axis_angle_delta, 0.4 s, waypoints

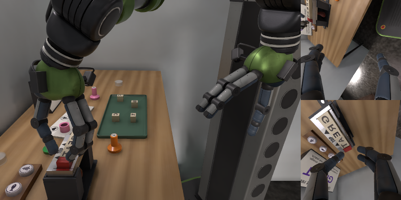R 488 151 125, 7 28 -96, -71 69 15, 31, tips 0 -25 146, 12 23 147, -12 23 147. L 189 222 156, 51 0 -86, -86 0 -51, 126, tips 0 75 145, 12 -74 147, -12 -74 147. Base. Camera 476 485 370, -36 -82 -44, -92 39 2

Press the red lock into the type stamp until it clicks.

right position: -1.5 1.1 -0.8; rotation: -0.76 0.51 0.41 7.3; gripper: 3.1; thumb: 0.0 0.0 0.0; index: 0.0 0.0 0.0; middle: 0.0 0.0 -0.1
left position: 0.0 0.1 0.0
